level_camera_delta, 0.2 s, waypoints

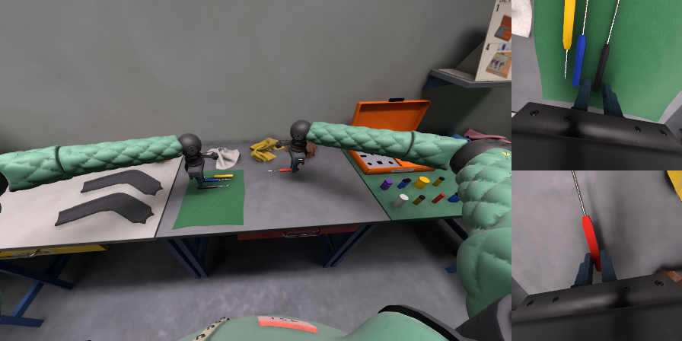R 182 574 598, 0 100 0, -8 0 100, 15. L -252 594 531, 0 100 0, 9 0 -100, 23. Base. Head -5 44. Camera 1441, 0 70 71, 100 0 0

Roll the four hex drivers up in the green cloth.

R444501493500500500485 L492489512500500500503 B500500500
